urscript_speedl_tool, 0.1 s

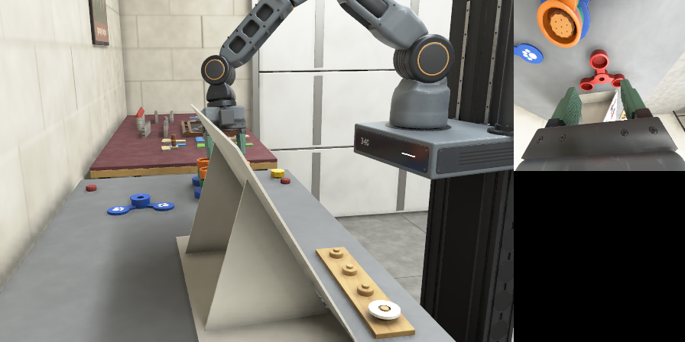R -74 230 1077, 8 96 -26, 96 -1 29, 63. Base. Camera 360, 0 25 97, 100 1 0

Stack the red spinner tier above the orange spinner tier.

speedl(in_tool([-0.131, 0.001, 0.130, 0.04, 0.70, 0.16]), a=5)
rq_move(83)
set_base([0.000, 0.000, 0.00])
